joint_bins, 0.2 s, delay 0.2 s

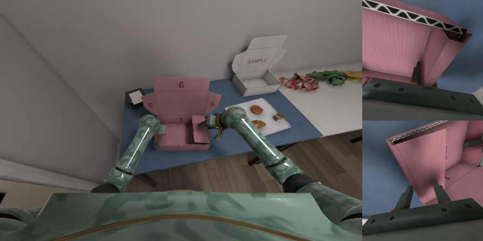R joints 20 26 -31 102 64 -84 62, 462 -132 94, 34 40 -85, 0 90 43, 51. L joints 13 2 -22 89 27 -96 53, 459 136 19, 33 1 -94, -3 100 0, 9. Torso joints 427. Base. Head 0 55. Camera 109 -1 653, 57 0 -82, 0 -100 0

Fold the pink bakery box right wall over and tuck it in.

132 119 118 118 111 112 137 84 128 128 128 128 128 128 128 1 128 128 128 128 128 128
